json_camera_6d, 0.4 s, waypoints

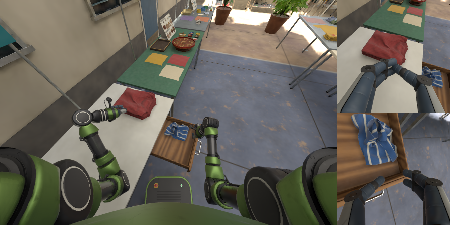R 210 146 904, -7 8 99, 44 -89 10, 40, tips 0 -29 146, 12 28 147, -12 28 147. L -301 -25 716, 8 -26 96, 99 9 -6, 0, tips 0 5 141, 12 -2 145, -12 -2 145. Base. Head 0 55. Camera 1668, 0 -57 -82
{"right": {"position": [0.210, 0.146, 0.904], "rotation": [-0.897, -0.440, -0.030, 0.435, -0.895, 0.100], "gripper": 0.040, "thumb": [0.000, -0.029, 0.146], "index": [0.012, 0.028, 0.147], "middle": [-0.012, 0.028, 0.147]}, "left": {"position": [-0.301, -0.025, 0.716], "rotation": [0.066, -0.962, -0.263, 0.995, 0.085, -0.060], "gripper": 0.000, "thumb": [0.000, 0.005, 0.141], "index": [0.012, -0.002, 0.145], "middle": [-0.012, -0.002, 0.145]}, "base": [0.000, 0.000, 0.000], "head": [0.000, 0.960]}

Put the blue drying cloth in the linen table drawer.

{"right": {"position": [0.197, 0.144, 0.914], "rotation": [-0.680, -0.732, 0.054, 0.733, -0.674, 0.088], "gripper": 0.040, "thumb": [0.000, -0.029, 0.146], "index": [0.012, 0.028, 0.147], "middle": [-0.012, 0.028, 0.147]}, "left": {"position": [-0.301, -0.025, 0.716], "rotation": [0.066, -0.962, -0.263, 0.995, 0.085, -0.061], "gripper": 0.000, "thumb": [0.000, -0.006, 0.136], "index": [0.012, 0.007, 0.141], "middle": [-0.012, 0.007, 0.141]}, "base": [0.000, 0.000, 0.000], "head": [-0.001, 0.957]}
